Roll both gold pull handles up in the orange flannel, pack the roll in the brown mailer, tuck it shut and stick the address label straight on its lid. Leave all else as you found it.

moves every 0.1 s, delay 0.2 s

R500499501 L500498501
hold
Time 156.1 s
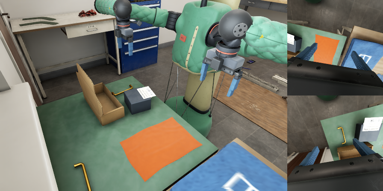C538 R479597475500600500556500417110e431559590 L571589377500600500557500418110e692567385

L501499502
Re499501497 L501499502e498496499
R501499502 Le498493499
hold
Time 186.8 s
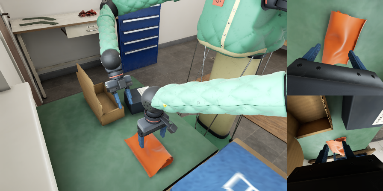C538 R485629395528586458583499555044e453554541 L514642357500600500415500447091e610525301

R502499501 L502498501
R502499501 L502498500
hold
hold
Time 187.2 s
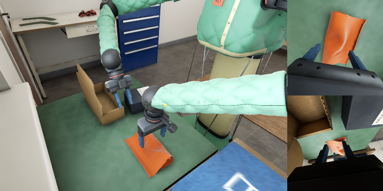C538 R485629395529586458583499555044e453555541 L515642357500600500415500447091e611525301

hold
R487490517496499497500e501497520 L496514508
R474482533491499494500 L493528515
R467480542489500493500 L495528513e478520510
R468480542489500493500 L498519505499500500493
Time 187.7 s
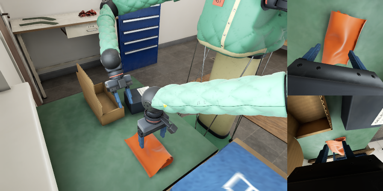C538 R483628398530585457583499556044e453554545 L514645358500600500415500447091e609527302

R469480541489500493500 L500509500
R470481539489499493500
R470481538489499493500e514502537 L502501500
R468481539489500493500 L502500500501500500493
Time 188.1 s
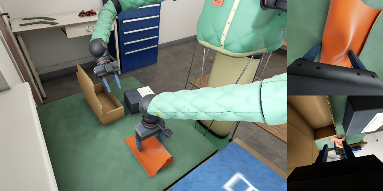C538 R469620415539573444583499556044e458553570 L512653361500600499415500447090e604532304

R469481539490500493500
R469481540490499493500 L501500500500500499493
R468481538491499495500e511500521
R465482537494500496500e507496515 L501500500501500500493
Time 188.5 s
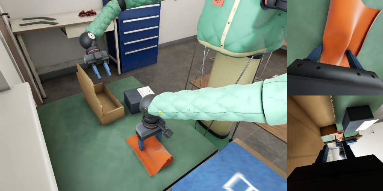C538 R455612433546559434582500557044e466553588 L512654361500600500415500447077e604532304

R461485531e502497505
R456491524499500499500e497501494 L502500500500500500493
R450497515e492505483
R451503505 L502500500500500499493
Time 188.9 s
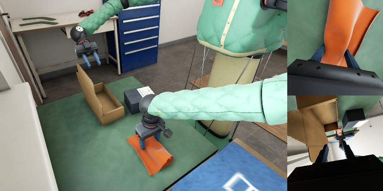C538 R439605448549550429582500557044e470550597 L512654361500600500415500447063e605532304

R459511492
R472516482 L502500500501500500493
R487512484
R498503493 L502500500500500500493
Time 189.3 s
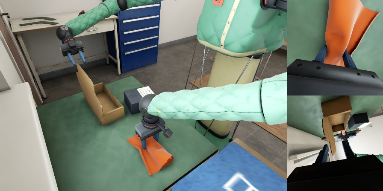C538 R418607452550549429582500557044e467553590 L512654361500600499415500447049e604532304

hold
L502500501500500499493
hold
L501500500500500500493
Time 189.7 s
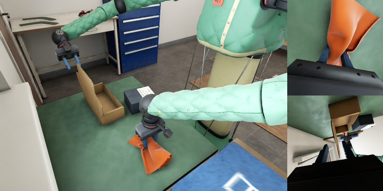C538 R414610448550550429582500557044e465556585 L512654361500600500415500447036e604532304

hold
R501498500 L502500500501500500493
hold
L501500500500500500493
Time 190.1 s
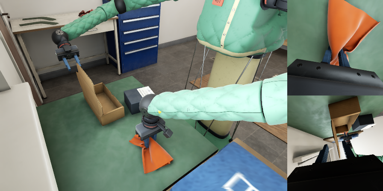C538 R415610447550550429582500557044e465556584 L512654361500600499415500447023e604532304

hold
hold
hold
L502500501500500500494
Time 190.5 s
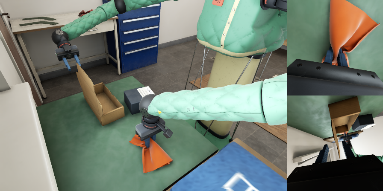C538 R414610448550550429582500557044e465556584 L512654361500600500415500447015e604532304

L502500501500500500504
R502498499
L501500500
R501497499
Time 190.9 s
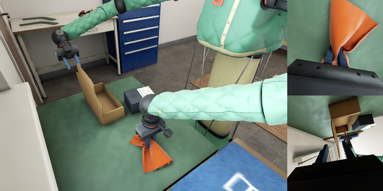C538 R414610448550550429582500557044e465556584 L512654361500600499415500447015e604532304

hold
hold
hold
hold
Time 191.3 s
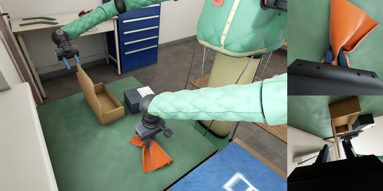C538 R414610447550550429582500557044e465556584 L512654361500600500415500447015e604532304

R514511484e496508485 L501486500
R526522468e495514477 L501470500
R527522466 L499456501
R520516474500501501493 L496448504e500475498
R511508486 L488448512499500501500e489477503
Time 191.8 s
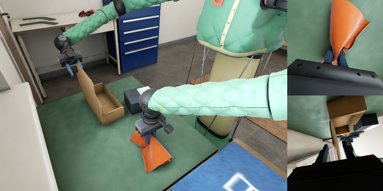C538 R421616439550550429582500557044e464558581 L512646361500600500415500447015e606529303

R504501497500500500500 L478454520499499502500e477480508
R501499500500500500493 L471459525498499502500
L468467527
R501497499500500500493 L466471530499499502500
